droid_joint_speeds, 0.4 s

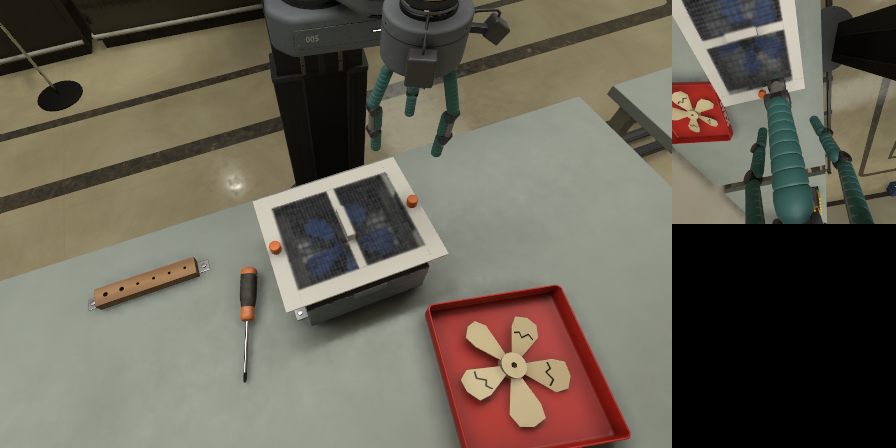R joints -35 34 0 137 -13 50 36, 411 92 245, 1 0 -100, -75 -66 -1, 90. Torso joints 871. Base. Camera 807 -63 687, -50 4 -86, 15 99 -4

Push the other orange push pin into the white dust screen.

done
